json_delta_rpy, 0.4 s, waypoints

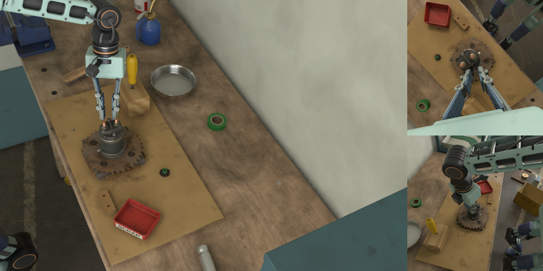R 476 99 153, -11 -22 -97, -89 46 0, 20. Camera 225 -786 1125, 35 55 -76, 89 -46 8

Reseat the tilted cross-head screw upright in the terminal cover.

{"arm": {"position": {"x": 0.1, "y": 2.2, "z": -1.5}, "rotation": {"roll": -11.5, "pitch": 6.0, "yaw": 1.3}}}
